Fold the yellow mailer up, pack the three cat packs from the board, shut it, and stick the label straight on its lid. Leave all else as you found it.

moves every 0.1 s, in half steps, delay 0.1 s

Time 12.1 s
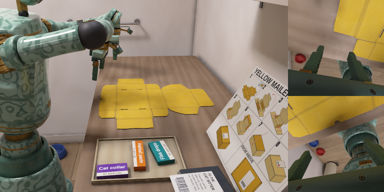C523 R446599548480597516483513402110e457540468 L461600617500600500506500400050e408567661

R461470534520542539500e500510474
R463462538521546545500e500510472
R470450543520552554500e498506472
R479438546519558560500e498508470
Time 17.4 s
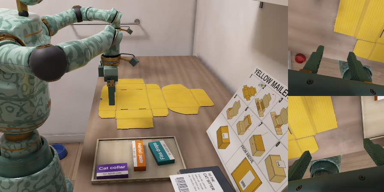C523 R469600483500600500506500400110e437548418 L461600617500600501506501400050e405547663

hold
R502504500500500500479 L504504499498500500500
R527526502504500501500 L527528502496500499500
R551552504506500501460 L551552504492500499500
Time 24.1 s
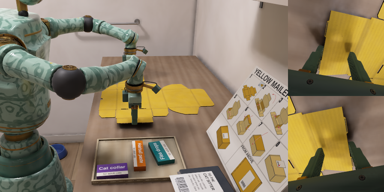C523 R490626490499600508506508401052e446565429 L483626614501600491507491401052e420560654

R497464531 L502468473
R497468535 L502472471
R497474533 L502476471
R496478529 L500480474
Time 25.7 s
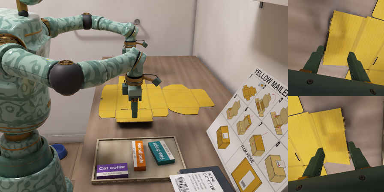C523 R490619488499600510507510401050e445561427 L482619616501599490507490401050e418557655

R500532486 L499542504
R499538492 L500544500e504514497
R498532502 L499536494
R498518510 L500520488
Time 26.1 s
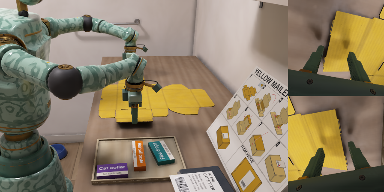C523 R490625486499600510507510401050e444564426 L483626616501599490507490401050e419560655

R498504516 L500506484
R498494516 L500494484
R498488514 L500486486
R496482515 L500478484
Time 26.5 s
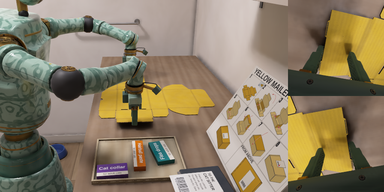C523 R490627489499600509507509401051e445565428 L483628614501600490507490401051e420560654

R497476519 L501472480
R497474523 L500468476
R497476523 L500470474
R497476523 L502472473
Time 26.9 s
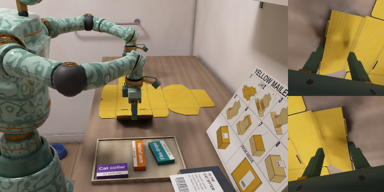C523 R489622492499600509506509401051e446563429 L483623611501600491507491401051e421558653

R496476525 L502474473
R496480525 L502478471
R497486523 L502482473
R498492512 L500490484
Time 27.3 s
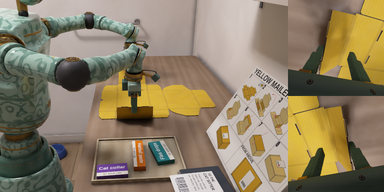C523 R489617497499600509507509401051e448560432 L483617606501600491507491401051e423555651

R498498500 L499496496
R499504482 L498504514
R501510464 L495510535
R503510451 L495510547
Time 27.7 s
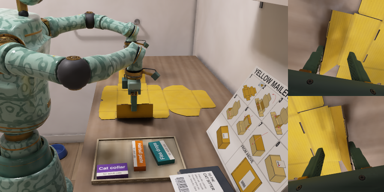C523 R489617496499600510507510401051e448560432 L483617605501600490507490401051e423555651

R503508449 L496506551
R501504467 L497502533
L498500510
hold
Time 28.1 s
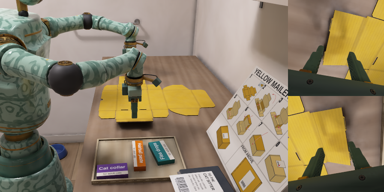C523 R490619487499599510507510401050e444561426 L483618615501599490507490401050e419556655

hold
R535496515500502500497 L538496484500502500497
R571492530500502500496 L580492470500502500496
R586494536 L598494463500502500500
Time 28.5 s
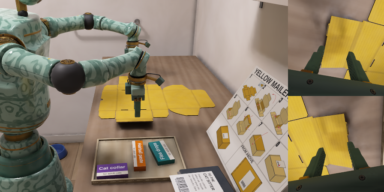C523 R495618489499599510506510401046e446561428 L488618613501599490506490401046e422556653

R585496538500502500497 L594496464500502500497
R571510542 L585506459502502498500
R557530546498502498497 L576524454502502498497
R537554547 L551552450
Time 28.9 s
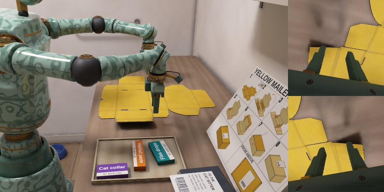C523 R512620498498600510505510401040e455562446 L508619604500599490505490401040e438558634

R519566546 L525570452504500497500
R505552532497500496500 L509554466
R499528518 L503528481
R498510516 L500510484e504498489
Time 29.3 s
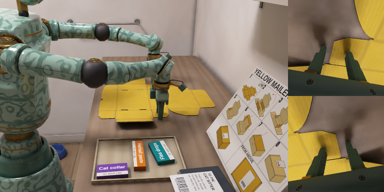C523 R516631506499600508505508400040e458569460 L514631595500600491504491400040e444566620

R497502519 L499502482
R497502521 L502500484
R499502518 L500500488
R498494510 L501490492
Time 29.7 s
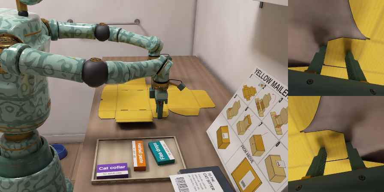C523 R516632509500600507504507400042e458569463 L514632592500600492504492400041e445565618

R498486510 L501482492
R498474510 L498472488
R498464514 L498466486
R497462519 L499464482
